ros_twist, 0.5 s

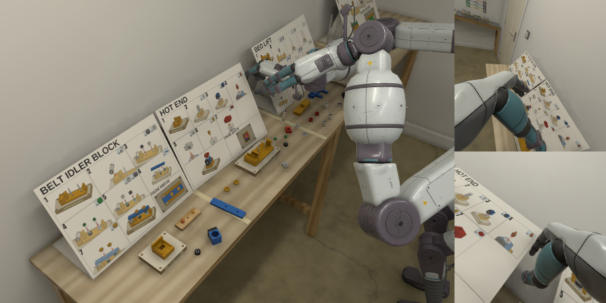R 916 73 176, 67 -8 -74, 75 4 67, 25, tips 21 26 153, 22 90 155, 8 54 93. L 697 343 424, 66 -44 -61, -42 -89 19, 119, tips 21 13 152, 30 -130 154, 6 -130 154. Base. Camera 400 1344 1017, 33 -68 -65, -90 -44 0

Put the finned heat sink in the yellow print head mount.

right_twist: {linear: {x: 0.004, y: -0.050, z: -0.025}, angular: {x: -0.17, y: 0.35, z: 0.01}}
right_gripper: {position: 0.026}
right_thumb: {thumb_x: 0.000, thumb_y: 0.000, thumb_z: 0.000}
right_index: {index_x: 0.000, index_y: 0.000, index_z: 0.000}
right_middle: {middle_x: 0.000, middle_y: 0.000, middle_z: 0.000}
left_twist: {linear: {x: 0.000, y: 0.000, z: 0.000}, angular: {x: 0.00, y: 0.00, z: 0.00}}
left_gripper: {position: 0.119}
left_thumb: {thumb_x: 0.000, thumb_y: 0.000, thumb_z: 0.000}
left_index: {index_x: 0.000, index_y: 0.000, index_z: 0.000}
left_middle: {middle_x: 0.000, middle_y: 0.000, middle_z: 0.000}
cmd_vel: {linear: {x: 0.000, y: 0.000}, angular: {z: 0.000}}
